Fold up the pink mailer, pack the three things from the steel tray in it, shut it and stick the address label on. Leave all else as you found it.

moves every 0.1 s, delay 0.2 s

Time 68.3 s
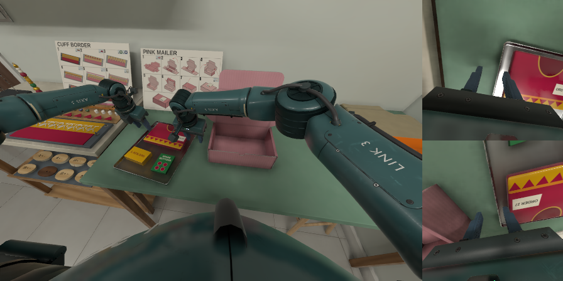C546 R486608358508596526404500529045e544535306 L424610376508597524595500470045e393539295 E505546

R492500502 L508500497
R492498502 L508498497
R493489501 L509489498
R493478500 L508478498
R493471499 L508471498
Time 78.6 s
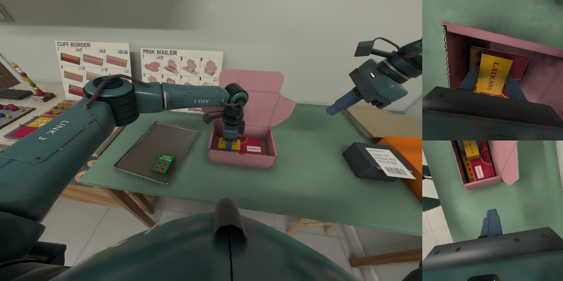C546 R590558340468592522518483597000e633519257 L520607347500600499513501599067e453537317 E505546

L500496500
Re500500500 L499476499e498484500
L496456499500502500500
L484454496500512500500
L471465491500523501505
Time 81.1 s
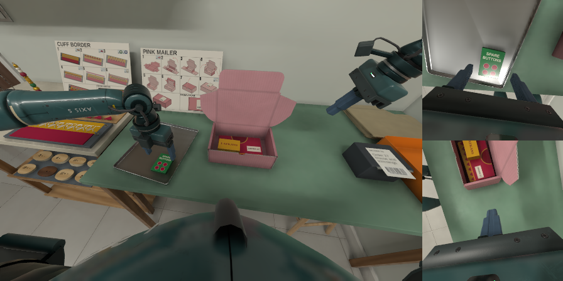C546 R590558340468592522518483597000e633519257 L458601329500600499597500475080e393534295 E505546

L500519500
hold
L500501500500500500500
L500501500500500500475
hold
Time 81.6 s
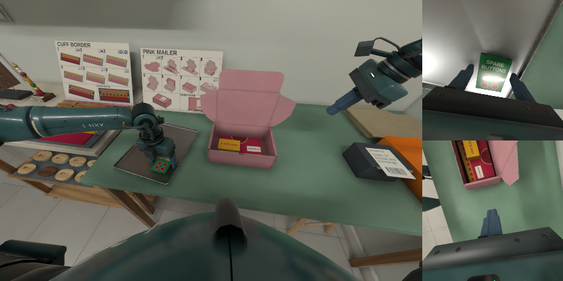C546 R590558340468592522518483597000e633519257 L457611329500600499597500476080e393538295 E505546

hold
hold
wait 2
L500499500500500500495
L500488500
L500477500
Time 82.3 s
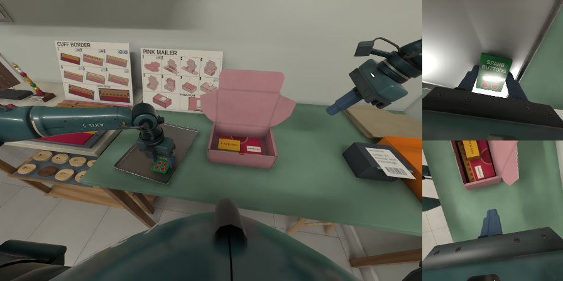C546 R590558340468592522518483597000e633519257 L457611329500600499597500476059e393538295 E505546

Re500500500 L500471500e498485498
L500472500
L500482500
hold
L500500500
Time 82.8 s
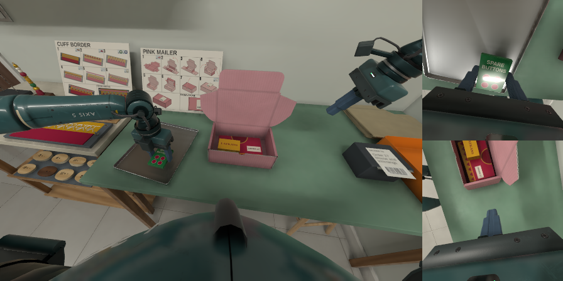C546 R590558340468592522518483597000e633519257 L457599329500600500597500476058e392532294 E505546

hold
L501497500
L506478501500496500500
L514461503500491500500
L531467505500483500500
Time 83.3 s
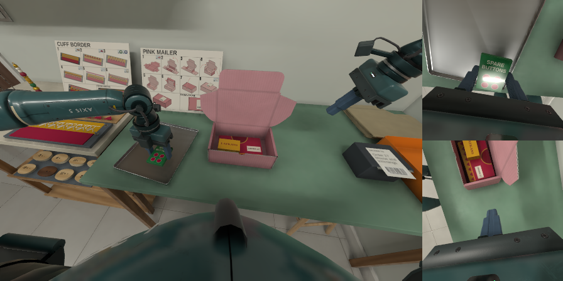C546 R590558340468592522518483597000e633519257 L459593329500600500598500480058e393531295 E505546

L546485507499475500500
L552497508499470500500e544492530
L554499509500469500500
L554499509501469500500
L554500509501469499500
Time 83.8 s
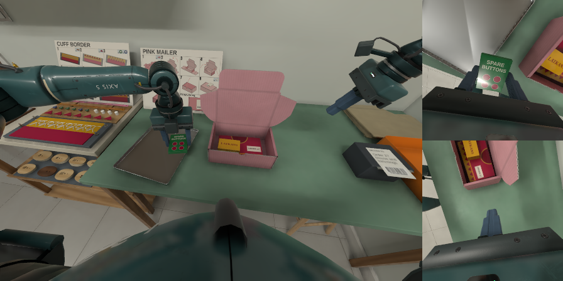C546 R590557340468592522518483597000e633519257 L481586333499600498597501522058e412525308 E505546

L553501509501470499500
L553500509501470499500
L553500509501470499500
L554500509500469499500
L554500509500469499500
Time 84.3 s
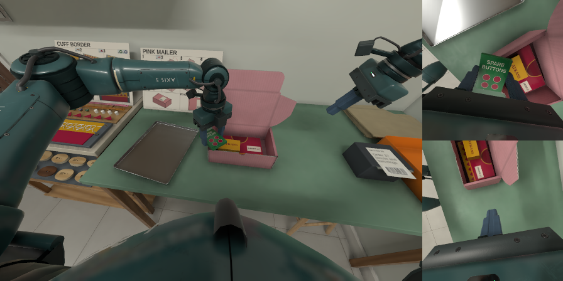C546 R590557340468592522518483597000e633519257 L512586339500600499567501575058e439525316 E505546

L553501509501469500500
L553504509501470500500
L550511509501472499500
L536529507501480499500
L518544504501489499500
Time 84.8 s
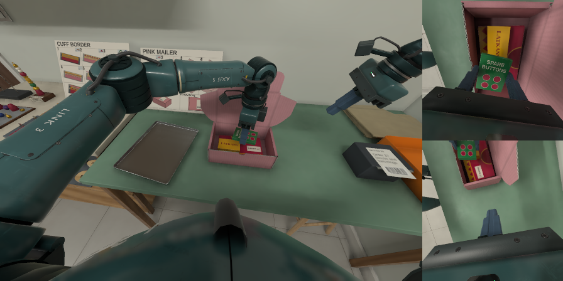C546 R590557340468592522518483597000e633519257 L539590343500600498519502598058e469528314 E505546

L506539503
L501524502
L500516501
L500514500500500500514
L499509500
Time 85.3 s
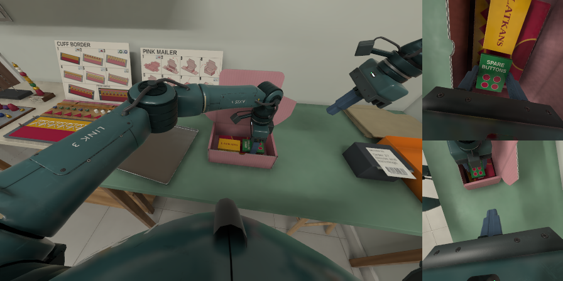C546 R590557340468592522518483597000e633519257 L542605344500600499513501599058e476537312 E505546

hold
hold
R499499503 L500496500
R495493515501501500500 L499477500
R489487528502501499500 L496456501
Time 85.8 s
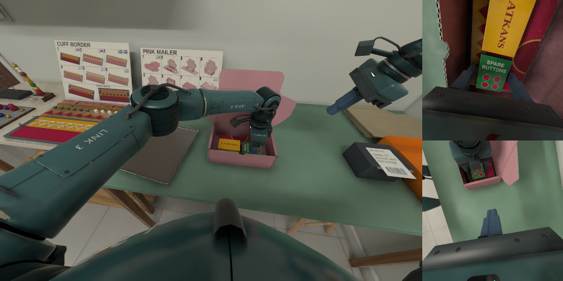C546 R590557340468592522518483597000e633519258 L542606344500600499513501599072e476538312 E505546

R486483535503501499500 L485451503500500497500
R486483537503501499500 L472456505499500494496e458473511
R486483536503501500500 L459467507498499492500
R486482536504501500500 L453475508497500491500
R486483536504501499500 L450479508497500490500
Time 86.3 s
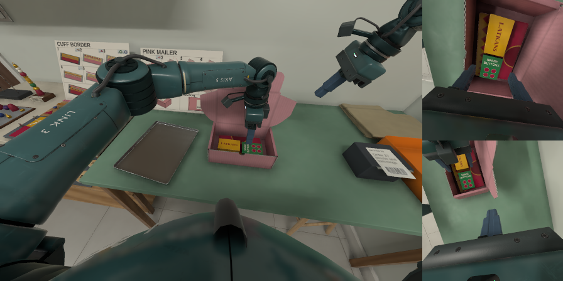C546 R583548359469591527520478596000e623514272 L529583347510600498512500599068e459526316 E505546

R484484535503501499500 L449479508498500489495
R477487530 L449479509498500489500
R470490523e472490522 L450479510497500489496
R464495514500500500500 L455476514497500487500
R461498508498500500500 L462470519496500483495
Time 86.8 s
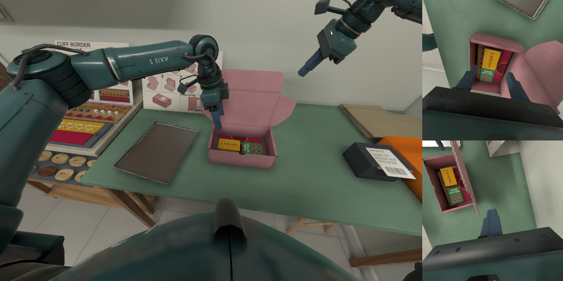C546 R571542374470591530520475595000e609509286 L502572351530595495513501599059e426526314 E505546

R459500504497499501500 L475464527496500478500
R459501503497499501500 L490463534495500475496
R459502502498499500500 L508474541496500476500
R461502502498499500500 L520488541497500480500
R475501502 L517498527498499489500
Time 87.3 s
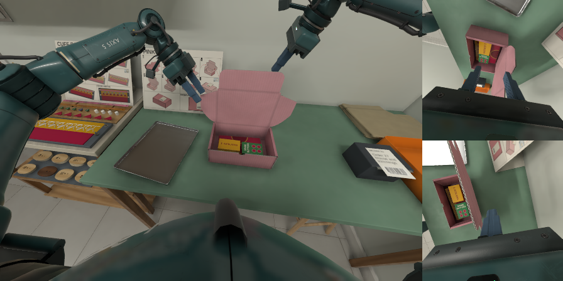C546 R551542376469592526519480596000e597507294 L494556366562577490513502599050e419530312 E505546

hold
L502500501
hold
L500501501500500500500
R500500500
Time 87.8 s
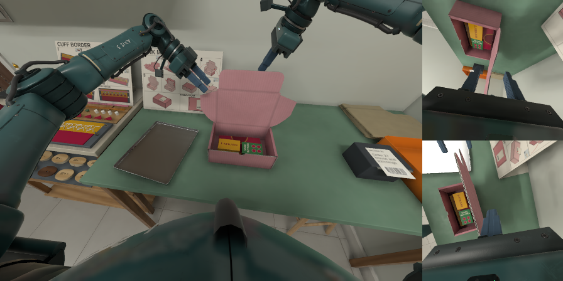C546 R545542376469592524519481596000e593507296 L498556373570571489513503599050e426532314 E505546

hold
R498500500499500500500 L502501499500500500492
R489501499 L509508498
R479502498 L517517497500500500489
R473502498 L522521496
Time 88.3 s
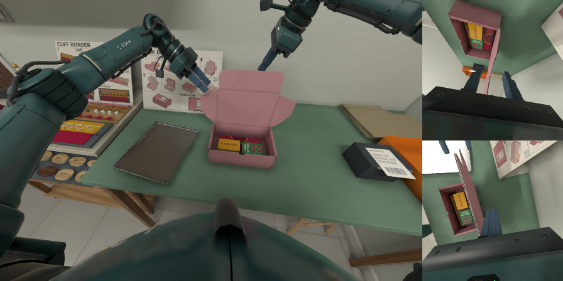C546 R541542376469592524519482597000e591507296 L501558372570571489513503599038e426533314 E505546

R473501498499500500500 L522521495501500500492
R473501498 L522520495
R475501498e485496504 L520519496500500500474
R484501499e490496502 L513512498
R494500500
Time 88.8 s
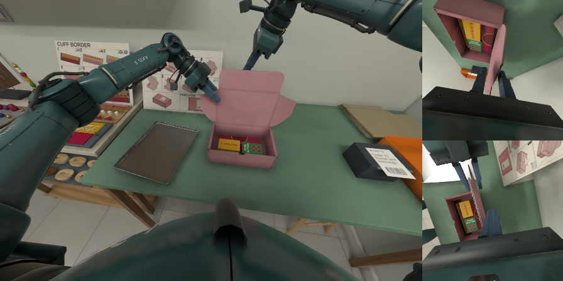C546 R529543375469592523518482597000e584506299 L511568370570571489513502599018e431538315 E505546

L500500500
R500500498 L500500499501500500500
R499500488 L499500497503500499500
R497499477 L499500495505500499500
R496500471 L499500495506500499500
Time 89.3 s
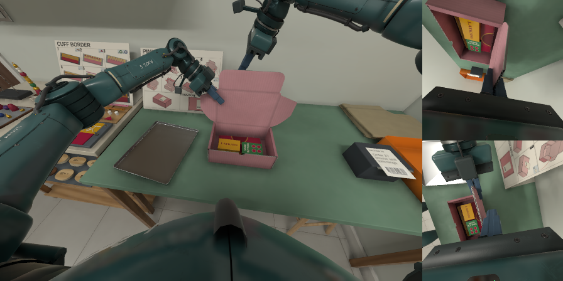C546 R527543371469592523519482597000e585505298 L512569369570571492512499599003e430539315 E505546

R496502470 L499500495505501499500
R496507471499500500500 L499500496504500499500
R496512473
R497519476 L498500501500499500500
R498524481 L499499502499499500500
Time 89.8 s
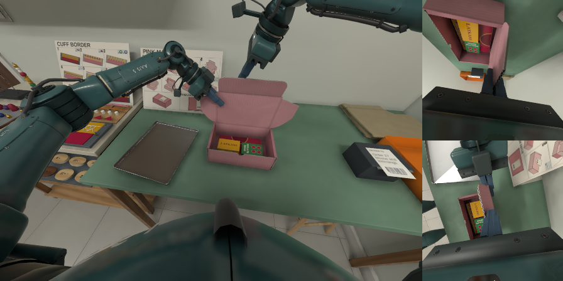C546 R525545359469592524519481596000e595502292 L512569367571570497514490599003e424540314 E505546

R499529487498500500500
R500530492e505507501
R501523496
R503510497498500499512 L499499502499498500510
R512489492
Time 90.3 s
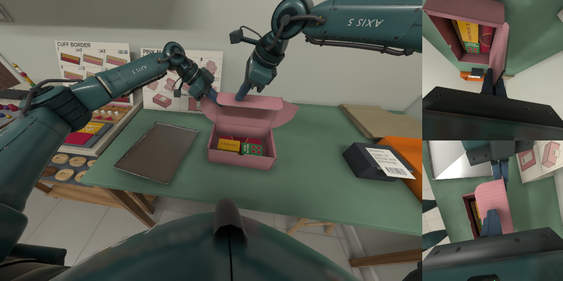C546 R524557353468592524519481596000e599505291 L512570367571570497514490599003e424540314 E505546

R524472487498499499500 L498499502499499500516
R537466488497499499500 L499499500
R547471493496498498508 L497496500499500500505
R551478498495498498500 L487487501
R552484501495498498507e515500485 L477479502500500502504
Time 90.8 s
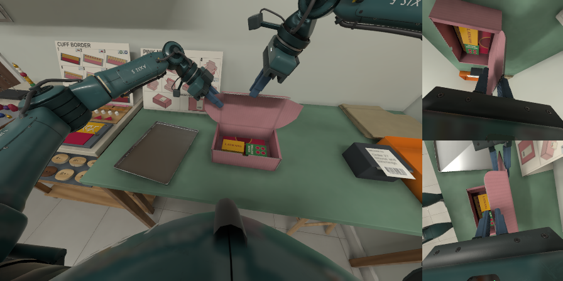C546 R539545348470593520517485597020e608503284 L511569367571570497513491599024e424539314 E505546

R552495506496498498500e508498492 L472478503501499509500e492476497
R553506511497499498507e511509494 L472483504502499517505
R552515515497499499500e509515500 L477489505502498522500
R548521517497499499504 L481495505502498524505
R535532521497499499500 L482497505502498524500
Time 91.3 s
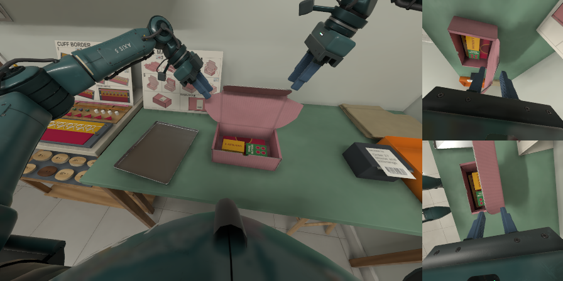C546 R569545353472595511514493599038e614506279 L497559369551586500513493599037e422527313 E505546

R520539522498499498500 L483498504502498522500
R508529515 L489499503501499514500
R502510505500500499500
L499499500500500501500
hold
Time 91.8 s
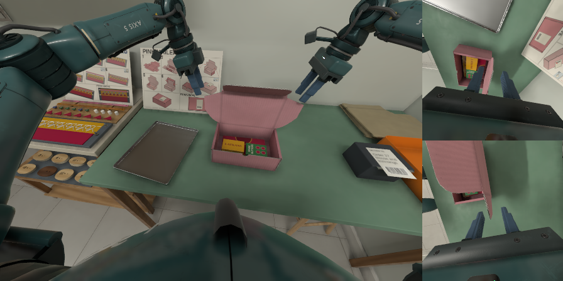C546 R577557360473596508513495599038e613513284 L492558370528596502513495599038e429519313 E505546

R500502500500500500493 L502503500500500500493
R500513498501501500500 L509514499500501500500
R500526495501502500486 L517526499501502500490
R500532494501503500500 L521532499502503500500
R500530494501503500476 L519531499501502499476
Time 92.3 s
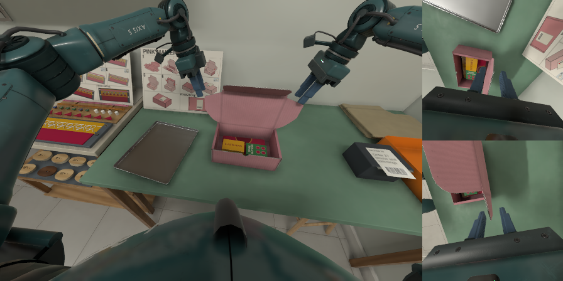C546 R577564359474596509515494599024e615515283 L496565370528596502515494599024e431521314 E505546

R499518496 L511518499501501499500
R500507498 L505507499
hold
R500500499500502500500 L500500499500498500500
R499500496500512501500 L500501496500489499500
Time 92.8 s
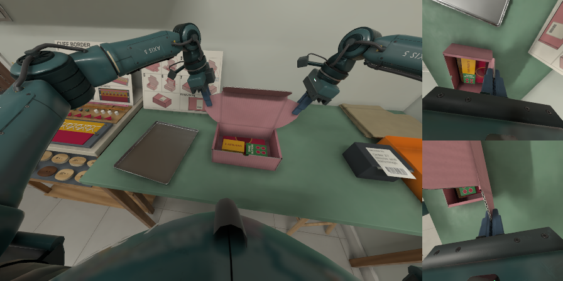C546 R577570358474596511517493598002e618518281 L501572370528596503516493598002e433525315 E505546

R497501492500522502500e508493488 L500501491500478498500
R495501490499527502500 L501501489500472497500
R494501489499528502500 L502502488500472497500
R493501490499529503500 L503502489499472497500
R492501490498529503500 L504502489499472498500
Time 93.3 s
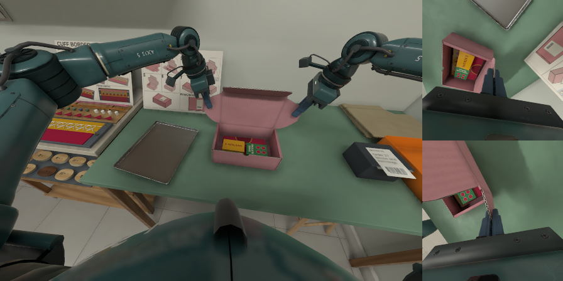C546 R575571354478595522551492586002e622515275 L501572366528595513479493597002e426524314 E505546

R491501492498529502500 L505502489499472498500e499489498
R490501492498529502500 L506502489500472498500
R489501493498529502500 L508502490500471498500
R489501494498528502500 L509502492499472498500
R488500496498528502500 L510502493500472497500
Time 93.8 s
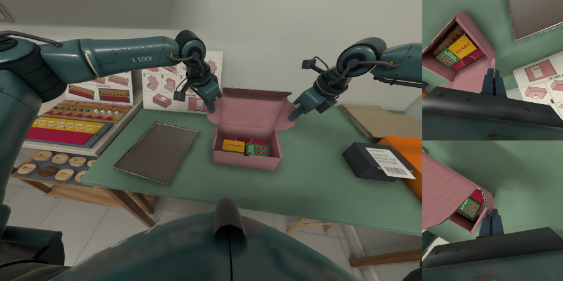C546 R571571349489594533590495542002e623512272 L504572360520594527428496569002e425519312 E505546

R488501497498528502500e487486510 L510502494500472498500
R488501498498528502500 L511502495500472498500
R488500499498528502500 L512502495500472498500
R488500500498528503500 L512502496500472498500
R488501500499526502500 L511502497501475498500
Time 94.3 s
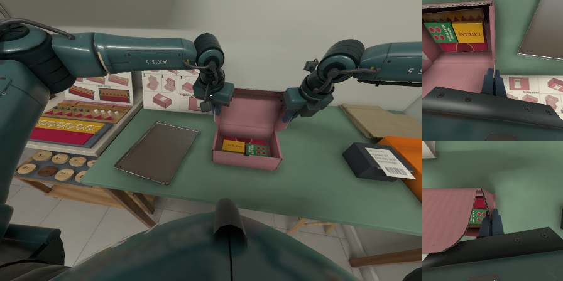C546 R566571348503593536600499496002e617506277 L508573357509594533404499528002e433515314 E505546

R491504495505516501500 L507506494507484497500
R495508490511506499500 L502510490514495497500
R496511487515500498500 L499512488517500497500
R497512487515499497500 L499513488517501497500e494497498
R497513488515499497500e507513499 L499514489517501497500
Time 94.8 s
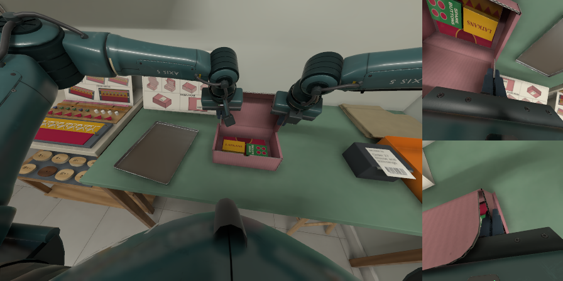C546 R562574345513584553596504472002e615504278 L510576353505584554400504504002e436514314 E505546

R497513489515499497500e506517503 L499515490516501497500
R497514491515499497500 L499516491516500497500
R497513492514499497500 L499515491515500497500
R497508495508499499500 L500511494509501499500
R498503498 L500506497502501500500
